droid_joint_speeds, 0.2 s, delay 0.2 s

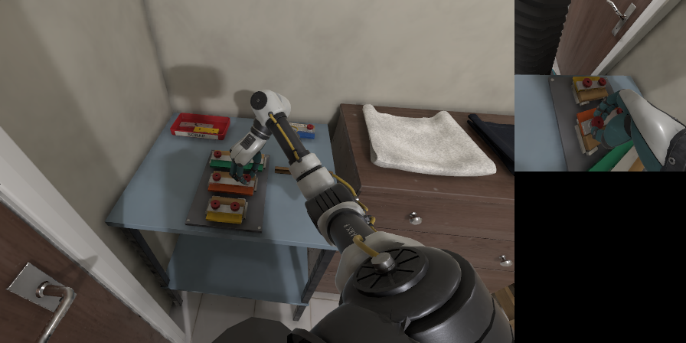R joints 35 35 81 73 -112 -75, 476 -364 66, 0 0 -100, 6 100 0, 18, tips 16 31 124, 24 63 125, 6 64 125, -10 43 56, -22 42 51. Torso joints 358. Base. Head -39 44. Camera 70 -57 611, 53 -45 -72, -63 -77 2

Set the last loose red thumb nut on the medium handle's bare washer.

[-0.01, -0.01, -0.02, -0.01, 0.02, -0.02, 0.97, -0.007, -0.001, 0.001, 0.000, 0.000, 0.000, 0.000, 0.000, 0.000, 0.000, 0.000, 0.000, 0.000, 0.000, 0.000, 0.000, 0.000, 0.000, 0.00, 0.00, 0.00]
